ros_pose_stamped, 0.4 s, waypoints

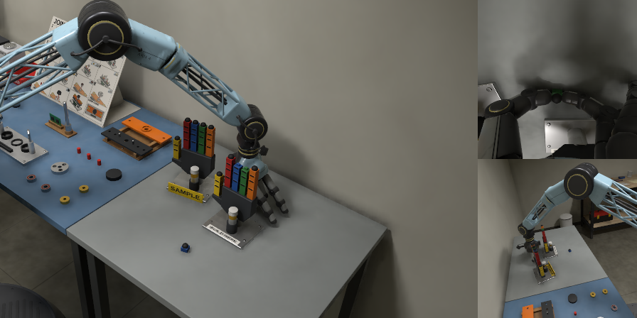R 872 -52 4, 2 -2 -100, 55 -84 3, 15, tips 0 -22 158, 30 125 157, 0 17 160, -30 125 157. Base. Camera 399 -1164 1022, 30 76 -58, 94 -32 7
pose: {position: {x: 0.8725, y: -0.0523, z: 0.0042}, orientation: {x: 0.958, y: 0.287, z: 0.005, w: 0.014}}
gripper: {position: 0.0148}
thumb: {thumb_x: 0.0000, thumb_y: -0.0215, thumb_z: 0.1579}
index: {index_x: 0.0303, index_y: 0.1245, index_z: 0.1568}
middle: {middle_x: 0.0000, middle_y: 0.0166, middle_z: 0.1605}
ring: {ring_x: -0.0303, ring_y: 0.1245, ring_z: 0.1571}
base: {forward: 0.0000, left: 0.0000, turn_left: 0.000}

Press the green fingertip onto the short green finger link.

pose: {position: {x: 0.8726, y: -0.0523, z: 0.0352}, orientation: {x: 0.958, y: 0.287, z: 0.005, w: 0.014}}
gripper: {position: 0.0005}
thumb: {thumb_x: 0.0000, thumb_y: -0.0076, thumb_z: 0.1495}
index: {index_x: 0.0303, index_y: 0.1138, index_z: 0.1653}
middle: {middle_x: 0.0000, middle_y: -0.0062, middle_z: 0.1456}
ring: {ring_x: -0.0303, ring_y: 0.1128, ring_z: 0.1662}
